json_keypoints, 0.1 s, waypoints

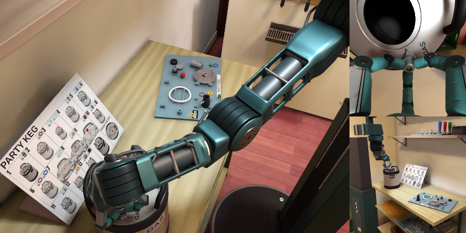R 506 385 1052, 0 -1 -100, -71 71 -1, 13, tips 0 -14 136, 16 9 136, -10 6 135. Base. Camera 321 665 1705, 14 -67 -73, -98 -20 0
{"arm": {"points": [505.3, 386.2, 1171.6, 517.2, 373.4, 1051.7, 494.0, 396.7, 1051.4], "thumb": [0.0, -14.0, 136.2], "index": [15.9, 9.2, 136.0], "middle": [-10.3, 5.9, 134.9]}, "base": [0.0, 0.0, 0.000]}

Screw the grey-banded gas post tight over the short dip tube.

{"arm": {"points": [503.0, 386.7, 1172.4, 508.2, 377.2, 1052.4, 498.6, 394.8, 1052.3], "thumb": [0.0, -4.0, 129.2], "index": [2.9, 1.2, 126.0], "middle": [-0.3, -0.1, 126.9]}, "base": [0.1, 0.0, 0.001]}
